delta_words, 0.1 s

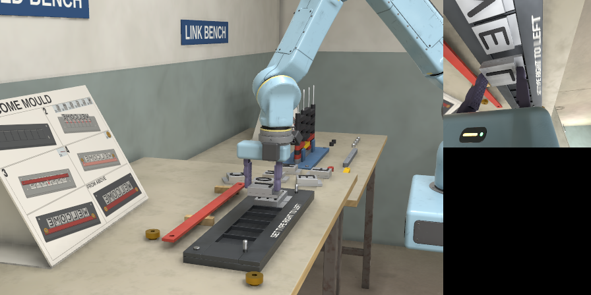R 109 308 1165, 0 100 0, 94 0 -35, 51. Camera 383, 0 19 98, 100 0 0

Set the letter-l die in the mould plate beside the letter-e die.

R down 6 near 3 tipaway 0 close 10
